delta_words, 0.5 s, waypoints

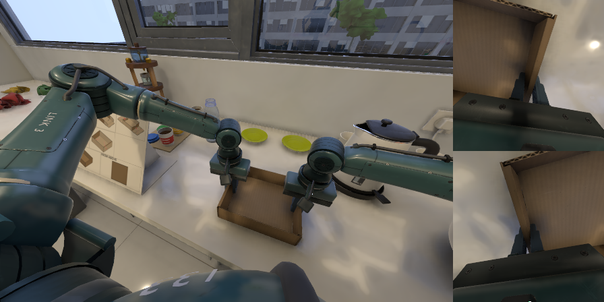R 210 412 247, 0 100 1, -94 0 35, 9. L 15 407 318, 5 100 -1, -93 5 35, 16. Base. Head 20 38. Camera 437, 0 62 78, 100 0 0

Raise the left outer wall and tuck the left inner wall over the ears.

R down 11 near 1 tipaway 0 close 9 L up 2 away 1 tipaway 0 close 15 B500500500
